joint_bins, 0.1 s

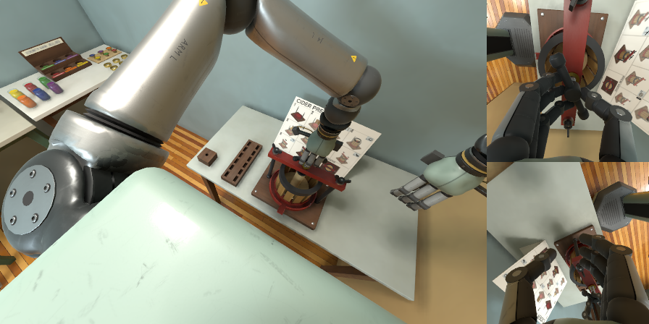R joints 126 45 -125 111 -73 20 -7, 500 -271 371, 0 1 -100, -93 38 1, 36, tips 0 -27 145, 23 26 147, 0 26 146, -23 26 146. L joints 114 5 -121 95 -59 22 -2, 512 -5 301, -1 -1 -100, 100 -2 -1, 19, tips 0 26 142, 23 -13 150, 0 -10 146, -23 7 143. Torso joints 848. Base. Camera 112 33 801, 45 28 -85, 52 -85 0

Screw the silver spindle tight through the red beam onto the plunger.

128 128 128 128 128 128 128 72 128 128 128 128 128 128 128 128 128 128 128 128 127 129 131 129 126 127 139 10 128 137 131 128 117 133 128 120 131 128 125 129 128 128 128 128
